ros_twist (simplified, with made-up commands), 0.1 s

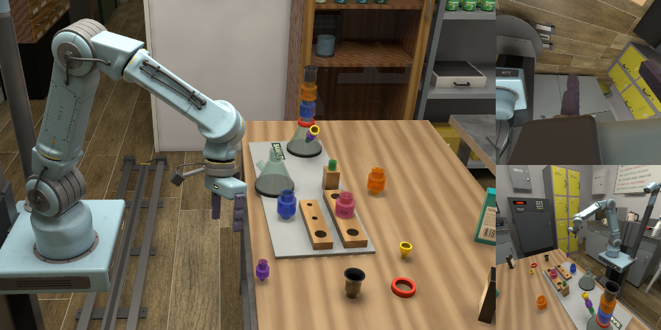R 463 -216 207, -6 -28 -96, 51 -83 21, 72. Base. Camera 467 -1154 869, 5 86 -50, 100 -5 2

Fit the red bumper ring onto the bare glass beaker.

twist: {linear: {x: 0.163, y: 0.000, z: -0.025}, angular: {x: -0.31, y: 0.14, z: 0.61}}
gripper: {position: 0.072}
cmd_vel: {linear: {x: 0.000, y: 0.000}, angular: {z: 0.00}}
